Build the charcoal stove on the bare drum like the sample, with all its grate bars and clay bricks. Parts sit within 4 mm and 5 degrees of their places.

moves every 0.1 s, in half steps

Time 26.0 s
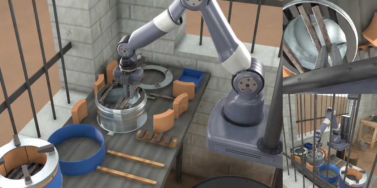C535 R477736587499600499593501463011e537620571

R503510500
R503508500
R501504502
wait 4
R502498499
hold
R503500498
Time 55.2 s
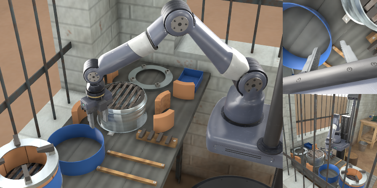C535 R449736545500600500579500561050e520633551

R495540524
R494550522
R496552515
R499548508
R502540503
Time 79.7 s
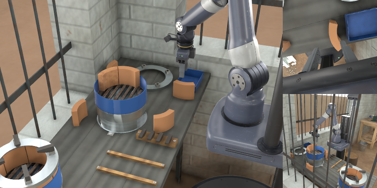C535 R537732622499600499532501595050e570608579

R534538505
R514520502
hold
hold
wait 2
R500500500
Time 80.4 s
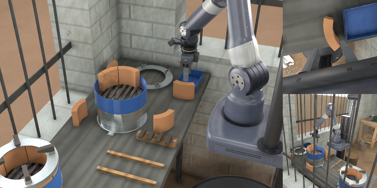C535 R540735622500600500532500595050e569609582

R498500501
hold
hold
hold
R491522504500500500494
R483546510
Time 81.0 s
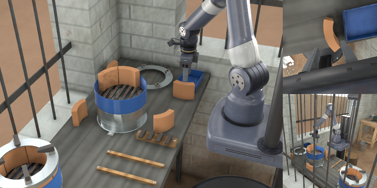C535 R539737623500600500532500595050e567610584

R486554508500498500500
R495548504
R498540501
R500532500
R502518499
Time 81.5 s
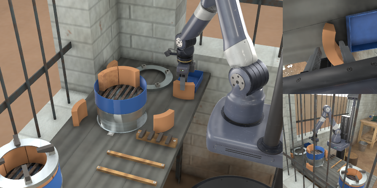C535 R537750624500600500531500595044e559616594

hold
hold
R500498500500500500460
R500500500500500500460
R500500500500500500461
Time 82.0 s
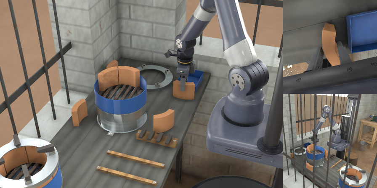C535 R537751624500600500531500595030e559617594

hold
hold
hold
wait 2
R500472500
R499442498
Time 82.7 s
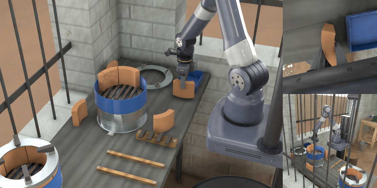C535 R537747624500600500531500595024e560616593

R489412495500504500500
R477390492500508500500
R461386487500514500500
R445392478500520500500
R427406471500526500500
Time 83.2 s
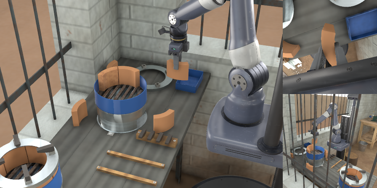C535 R527719620501600500543500590024e571607574

R412416467501530502500
R405428465501532502500
R401434463498534501500
R397440461498536501500
R396446459501538502500
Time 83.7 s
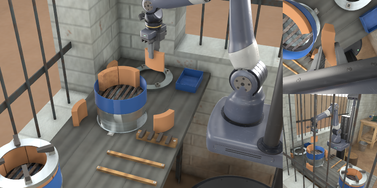C535 R500700610500600500569500572024e567607570

R392456457501538502500
R391466458498538501500
R388478458498540501500
R387486456501540502500
R387496453501540502500
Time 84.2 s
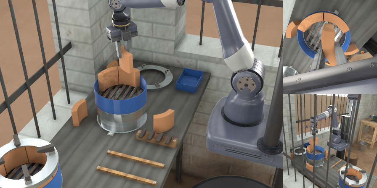C535 R470693597500600500591500542024e549613571

R388504455500540503500
R399512460500536503500
R413516465500532503500
R441518476500522500500
R466518487500512500500
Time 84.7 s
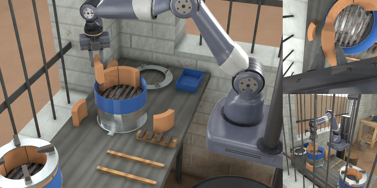C535 R446698588500600500599500515024e529626570

R488508497
hold
hold
R504498502
hold
R508508497
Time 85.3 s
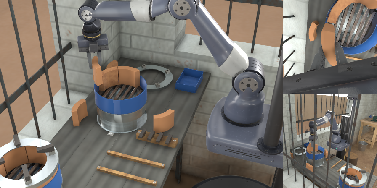C535 R445699588500600500599500514024e527628570

R511520495498500501500
R509536496
R506550501
R503558500
R503558500
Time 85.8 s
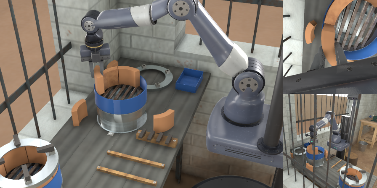C535 R446711587499600499599501514024e526629570

R503548500
R501536504
R501522504
R502514503
R503504500
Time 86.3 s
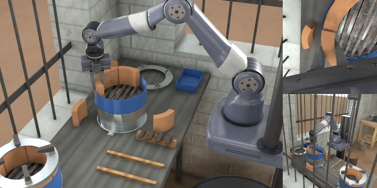C535 R446721588499600499599501514024e523631571

hold
hold
R501500502500500500512
hold
hold
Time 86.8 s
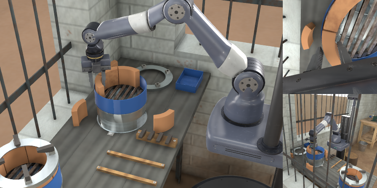C535 R446721588499600499599501514036e523632571

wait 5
R504498499
hold
R504496499
hold
hold
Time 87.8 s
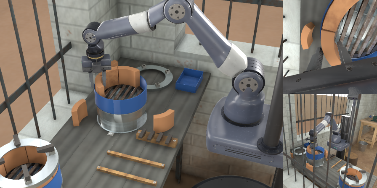C535 R446721588499600499599501514036e523631571

R503474500
R509448499501494502500
R540434491501468502500
R575436480500442500500
R598450476499422498500
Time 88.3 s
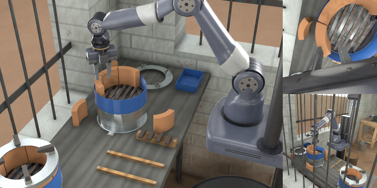C535 R452710586499600500595501530036e533622568

R607474474500414497514
R613494472502410499500
R614510469500410500500
R612532471499410498500
R610550472500410497500
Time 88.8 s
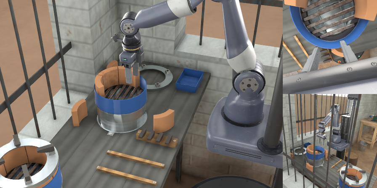C535 R484709577499600500536500593050e556609563

R609566473502412499500
R606578473500414500500
R596582475499422498500
R582576480499434498500
R557560486500454500500
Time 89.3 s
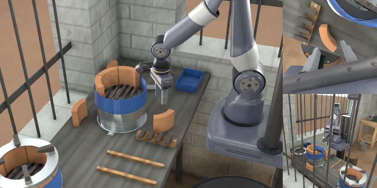C535 R510730570500600500462500592050e564607561

R531540492500476500500
R513522498500490500500
hold
hold
hold
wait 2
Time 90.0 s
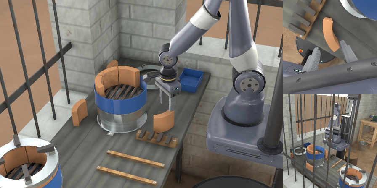C535 R514736569499600500451500587050e561608561

R498500501
hold
hold
hold
R493522497499498498494
R485544493
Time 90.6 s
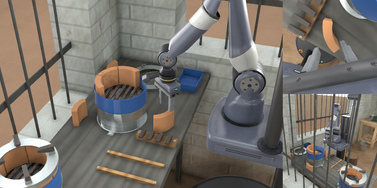C535 R513738569500600500451500587047e558608561

R489550495
R496546498
R502540499
R503532500
R503516500
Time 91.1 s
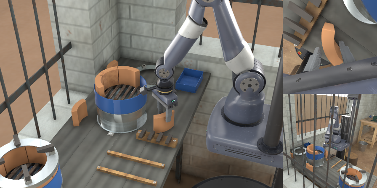C535 R512750568500600500451500587044e545614563

R501504502
hold
R500500500500500500460
R500498500502500499460
R503498500500500500460
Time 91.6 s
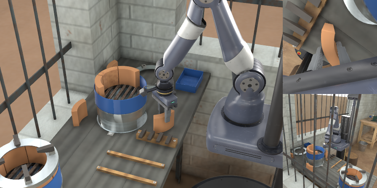C535 R512750568501600500450500587028e544615563

R503500500500500500467
R501500502
hold
hold
hold
R501472502
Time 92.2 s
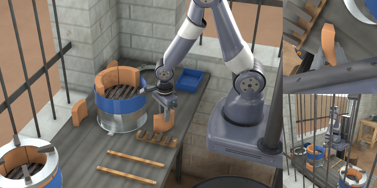C535 R512750568501600500450500587024e545615563

R500442500
R497408500
R493384500500504500500
R481374501500510500500
R468378503500516500500
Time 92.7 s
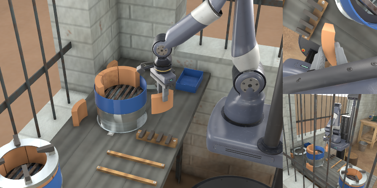C535 R509722568501600500455500589024e567606560

R451386504498524501500
R434392501500532503500
R415408502501540502500
R401426503500548500500
R386454503500554500500
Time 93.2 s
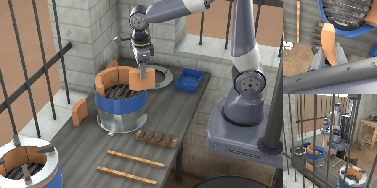C535 R487697569501600500490500600024e566606559

R379478504501558502500
R386500503500556503500
R401510503500550503500
R428512503501538502500
R454510501501524502500
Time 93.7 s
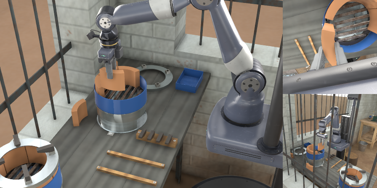C535 R461698569501600500534500594024e542616561

R481502501500512503500
R497498502
hold
R503496500
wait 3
R506494501
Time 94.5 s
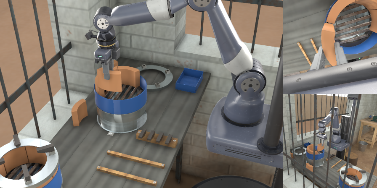C535 R460699569500600500537500593024e540617561

hold
R503496500
hold
hold
R506510501500498500500
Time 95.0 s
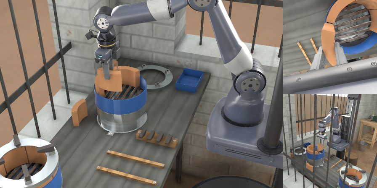C535 R460698569500600500537500593024e541617561

R510526500
R508542501
R506552501
R504556502
R503554500
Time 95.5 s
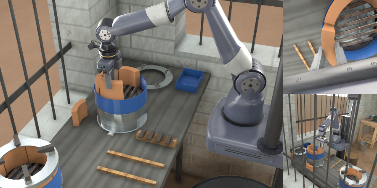C535 R461711570500600500537500593024e538619562

R500544500
R499534498
R500522500
R500514500
R501506502
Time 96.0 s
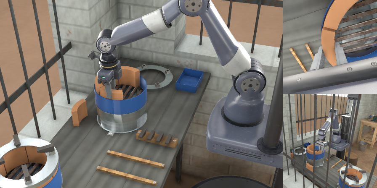C535 R460721569500600500537500593024e534621562

hold
R503498500501500502500
hold
hold
R501500502500500500512
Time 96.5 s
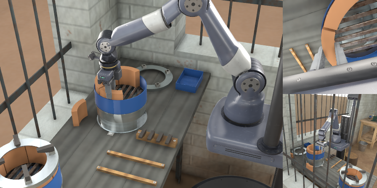C535 R460721569500600500537500593024e534621562

hold
hold
hold
hold
hold
R501474502
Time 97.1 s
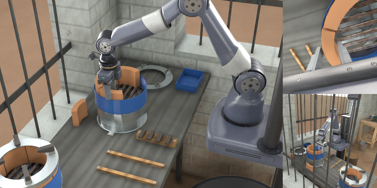C535 R460721569500600500537500593036e533621562

R495450504500508500500
R472440513500534500500
R449446522500562500500
R432458529500580500500
R426474531500588500514
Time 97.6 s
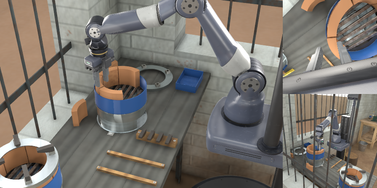C535 R450707573500600500571500571036e530624563

R425500530500590500500
R425526530500590503500
R426556531500588503500
R428578530500586500500
R436592527500578500500
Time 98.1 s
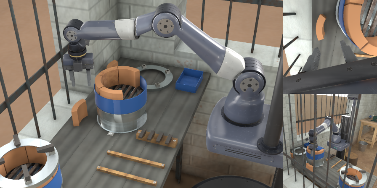C535 R429717582501600500600499494050e511646568

R449592522501564502500
R468574513500540503500
R485550506500518503500
R497522502
hold
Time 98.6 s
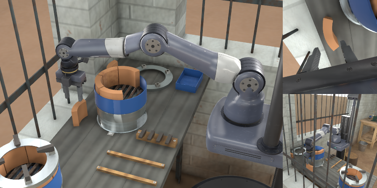C535 R421735585500600500593500462050e503663571

hold
hold
R507522513500502500494
R511544522500504500500
R510552517
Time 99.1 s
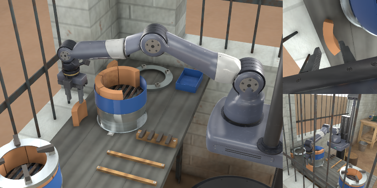C535 R422740587500600500592500461044e503664572

R506548508
R504544502
R504532502501500502500
R503518500
hold
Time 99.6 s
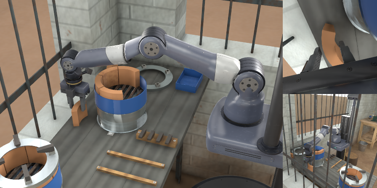C535 R422750588499600500592501461044e502667573

hold
R501496502500500500460
R501498502500500500460
R503498500500500500460
R503498500500500500467
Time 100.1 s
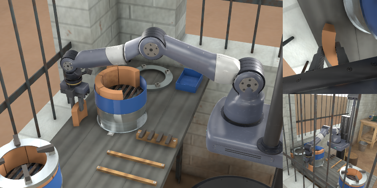C535 R422750588500600500592500461024e502667573

hold
hold
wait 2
R502470499
R503436498500498500500
R506400488500488500500
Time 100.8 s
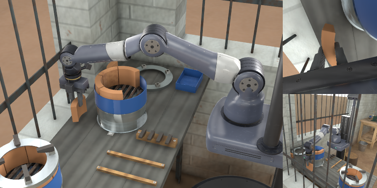C535 R422741588500600500593500462024e503664572

R514382475500476500500
R525380452500458500500
R536394434500440500500
R543414420500426500500
R548430413500420500500
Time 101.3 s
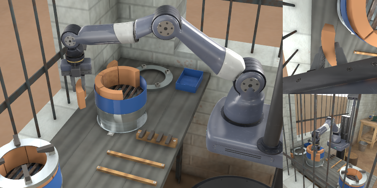C535 R431714571499600501599501514024e513643564

R552442418499416498500
R554446428499414498500
R559450445500414500500
R565454460500414500500
R569460482499416498500
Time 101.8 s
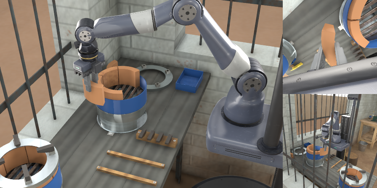C535 R446701555499600500558500582024e527626556

R573464502499416498500
R580468521500414500500
R584470538500414500500
R588474550502414499500
R587480555502416499500
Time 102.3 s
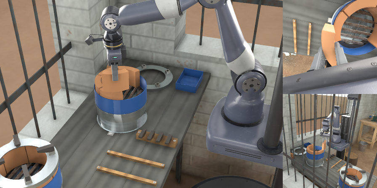C535 R468695563499600500481500598024e547613558

R584492555500420500500
R575504549500430500500
R549516534502452499500
R526524518502474499500
R510518507
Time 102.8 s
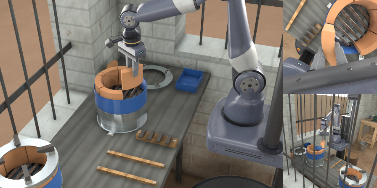C535 R482699572499600500439499579024e559608561

R504504502500498500500
hold
hold
R504508505
R503524508
R502540506
